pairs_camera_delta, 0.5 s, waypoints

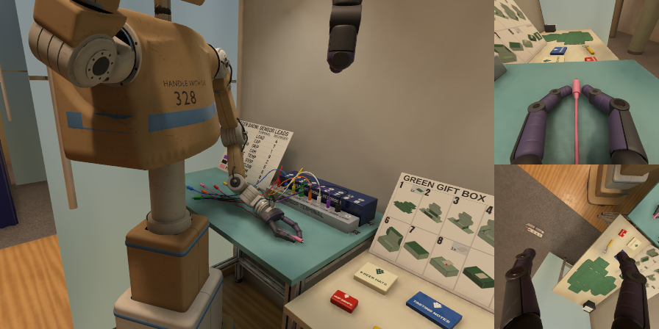R 80 -95 251, -3 95 30, 27 -28 92, 126, tips 0 -74 146, 0 74 147. L 157 238 953, 61 50 -61, -76 16 -63, 14, tips 0 16 147, 0 -15 148. Base. Camera 1352, 3 -96 -29

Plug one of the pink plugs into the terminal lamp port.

R: position x=+2 y=+0 z=+0 rotation rx=+0.0 ry=+0.0 rz=+0.1 | L: position x=+3 y=-24 z=-7 rotation rx=+0.6 ry=+0.8 rz=+0.7 grip=-14 thumb thumb_x=+0 thumb_y=-13 thumb_z=-6 index index_x=+0 index_y=+20 index_z=-9
